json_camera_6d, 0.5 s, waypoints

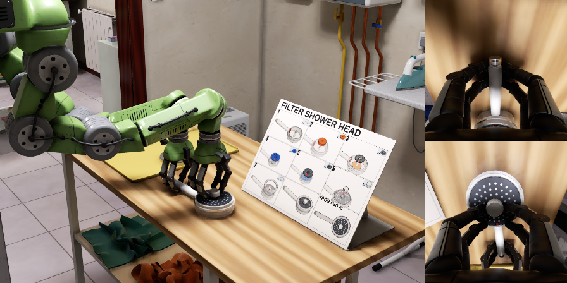R -7 135 1645, 0 93 38, -81 22 -54, 34, tips 18 -25 147, 18 25 147, -18 24 147, -18 -25 147. L -101 132 1766, 0 93 38, 78 -24 58, 17, tips 19 15 146, 18 -19 146, -18 -18 146, -18 16 146. Base. Camera 806, 0 -93 -38
{"right": {"position": [-0.007, 0.135, 1.645], "rotation": [0.581, 0.307, -0.754, -0.814, 0.221, -0.538], "gripper": 0.034, "thumb": [0.018, -0.025, 0.147], "index": [0.018, 0.025, 0.147], "middle": [-0.018, 0.024, 0.147], "ring": [-0.018, -0.025, 0.147]}, "left": {"position": [-0.101, 0.132, 1.766], "rotation": [-0.626, -0.291, 0.723, 0.779, -0.240, 0.579], "gripper": 0.017, "thumb": [0.019, 0.015, 0.146], "index": [0.018, -0.019, 0.146], "middle": [-0.018, -0.018, 0.146], "ring": [-0.018, 0.016, 0.146]}, "base": [0.000, 0.000, 0.000]}

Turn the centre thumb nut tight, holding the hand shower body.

{"right": {"position": [-0.015, 0.142, 1.628], "rotation": [0.979, -0.077, 0.188, 0.203, 0.372, -0.906], "gripper": 0.034, "thumb": [0.018, -0.025, 0.147], "index": [0.018, 0.025, 0.147], "middle": [-0.018, 0.025, 0.147], "ring": [-0.018, -0.024, 0.147]}, "left": {"position": [-0.101, 0.132, 1.766], "rotation": [-0.628, -0.289, 0.722, 0.778, -0.241, 0.580], "gripper": 0.003, "thumb": [0.019, -0.014, 0.129], "index": [0.018, 0.021, 0.122], "middle": [-0.017, 0.020, 0.125], "ring": [-0.017, -0.016, 0.130]}, "base": [0.000, 0.001, 0.000]}
